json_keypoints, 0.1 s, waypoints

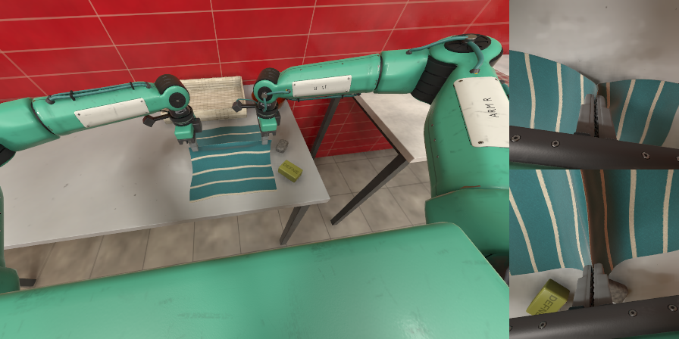R 581 -116 78, 0 0 -100, 100 -1 0, 2. L 584 137 79, 0 0 -100, 100 0 0, 2. Base. Head -9 54. Camera 128 -10 547, 57 -9 -82, -15 -99 0
{"right": {"points": [581.1, -115.9, 198.2, 570.2, -115.8, 78.2, 592.4, -116.0, 78.2]}, "left": {"points": [583.9, 137.2, 199.2, 595.5, 136.7, 79.2, 573.1, 136.6, 79.2]}, "base": [0.0, 0.0, 0.000], "head": [-0.149, 0.951]}

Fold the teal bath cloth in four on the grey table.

{"right": {"points": [581.4, -115.5, 238.2, 571.3, -115.8, 118.2, 591.3, -116.0, 118.2]}, "left": {"points": [583.2, 137.0, 239.2, 594.8, 136.8, 119.3, 573.8, 136.5, 119.1]}, "base": [0.2, 0.5, 0.000], "head": [-0.133, 0.946]}
